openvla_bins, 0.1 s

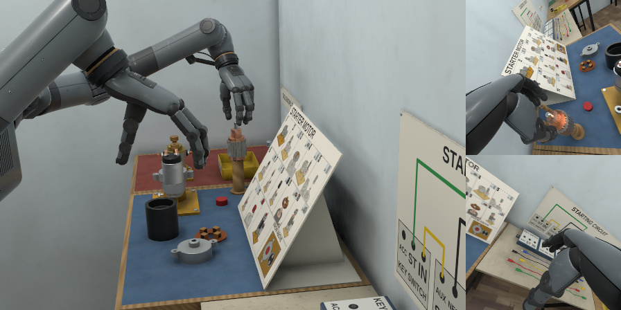R -106 1 913, 5 95 31, 100 -2 -7, 96, tips 17 -13 122, 29 106 124, 6 107 125, -18 107 121. L 7 -100 1616, 4 96 29, -51 -23 83, 51, tips 17 -13 123, 27 -80 124, 6 -80 124, -13 -40 66. Base. Camera 1461, -5 -95 -31

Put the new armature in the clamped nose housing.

128 128 128 128 128 128 255 128 128 128 128 128 128 128 128 128 128 128 128 128 134 130 128 128 128 115 128 126 128 128 131 128 128 131 128 128 128 128 128 128 128
